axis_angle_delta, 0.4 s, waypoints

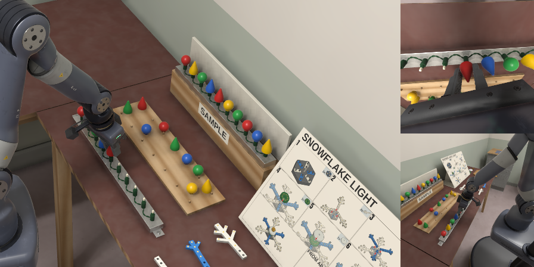R 406 187 865, 26 14 -95, -47 88 0, 25. Camera 72 -1093 2113, 31 68 -66, 94 -32 11

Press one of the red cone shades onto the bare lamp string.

position: -0.1 0.0 -2.0; rotation: -0.63 -0.05 -0.77 0.7; gripper: 0.0
